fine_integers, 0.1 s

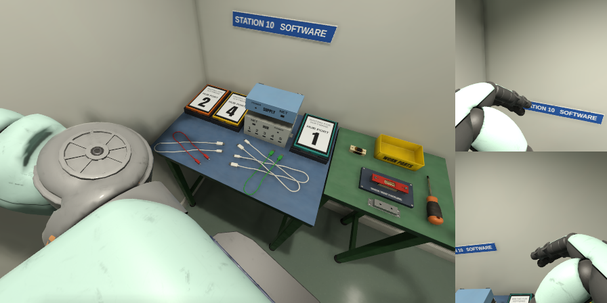R 428 -183 601, -1 84 -54, 100 5 5, 81, tips 13 -10 103, 18 89 104, 3 90 105. L 330 399 637, 63 -47 -62, -66 -74 -11, 81, tips 13 10 103, 18 -89 104, 3 -89 105. Base. Head 43 52. Camera 68 52 657, 42 42 -80, 68 -73 -3
42765,-18325,60137,-15624,-16763,-9023,8060,1260,-1033,10330,1784,8897,10428,338,8962,10529,32977,39933,63674,24405,-10091,12478,8060,1270,1027,10333,1780,-8898,10428,342,-8946,10526,0,0,0,7482,9007

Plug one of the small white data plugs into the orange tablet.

42776,-18336,60140,-15629,-16771,-9020,8060,1258,-1031,10331,1784,8896,10429,337,8961,10529,32989,39921,63678,24396,-10090,12497,7723,1270,1026,10333,1530,-8898,10428,342,-6291,9925,-11,7,-2,7477,9003
